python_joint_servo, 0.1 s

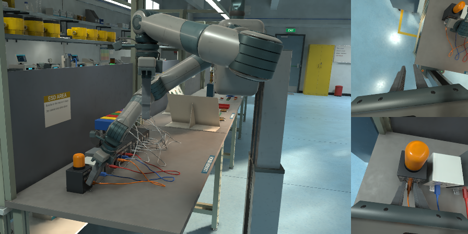R joints 59 -16 -108 53 39 -68 99, 628 184 850, 46 -8 -88, -16 -99 1, 27. L joints 129 99 -116 135 -85 103 -131, 333 497 1219, 0 0 -100, 20 -98 0, 27. Torso joints 922. Base. Camera 151 1399 1405, 10 -97 -21, -99 -11 4
right.servo_j([1.037, -0.282, -1.880, 0.925, 0.689, -1.193, 1.726])
right.gripper.move(0.027)
left.servo_j([2.258, 1.726, -2.032, 2.350, -1.491, 1.796, -2.288])
left.gripper.move(0.027)
torso.move(0.922)
base.move(0.000, 0.000, 0.000)

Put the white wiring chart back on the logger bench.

right.servo_j([1.056, -0.264, -1.872, 0.999, 0.688, -1.239, 1.754])
left.servo_j([2.258, 1.727, -2.032, 2.351, -1.491, 1.796, -2.287])
